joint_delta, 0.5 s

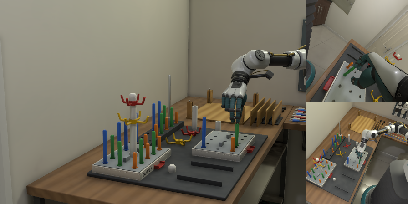R joints -11 64 123 96 -56 -44, 363 -262 133, 8 21 -97, 42 88 22, 31, tips 15 24 124, 24 70 125, 7 70 125, -10 40 66, -21 39 60. Torso joints 440. Base. Camera 678 1271 541, -1 -98 -22, -100 1 0

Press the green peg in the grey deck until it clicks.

R505483496489487500499t500500500i500499501m500500500r500500499l500500500 B500500500
